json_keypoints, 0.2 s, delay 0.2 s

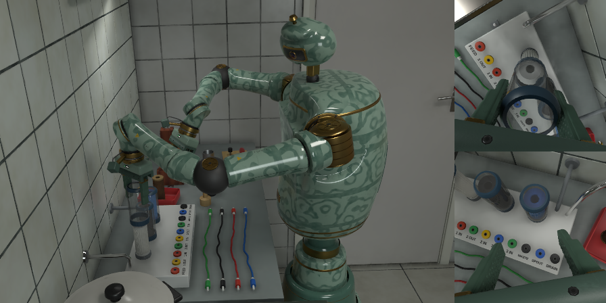R 494 -109 235, 43 23 -87, 48 -88 1, 70. L 582 116 251, 1 -1 -100, 75 -66 1, 57. Base. Camera 354 1298 896, -3 -92 -40, -100 4 -3
{"right": {"points": [442.2, -135.7, 340.0, 472.2, -69.3, 234.6, 515.3, -148.1, 235.5]}, "left": {"points": [581.2, 117.6, 371.2, 611.2, 90.9, 251.8, 553.7, 141.7, 250.7]}, "base": [0.0, 0.0, 0.000]}

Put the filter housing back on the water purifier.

{"right": {"points": [442.3, -135.4, 340.1, 472.3, -69.1, 234.6, 515.4, -147.9, 235.6]}, "left": {"points": [580.0, 118.3, 353.7, 606.3, 94.8, 234.2, 556.1, 139.1, 233.2]}, "base": [0.0, 0.1, 0.000]}
